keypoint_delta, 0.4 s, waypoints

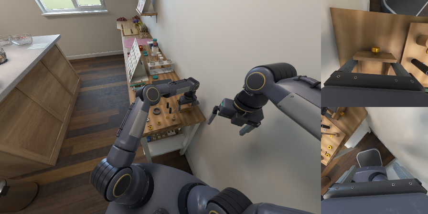R 259 376 216, 0 100 -1, 91 0 -41, 110. L 191 633 525, 0 100 -1, -96 0 -26, 100. Base. Camera 657, 0 76 65, 100 0 0

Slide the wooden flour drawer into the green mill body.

R500500500 L500500500506500501493500498
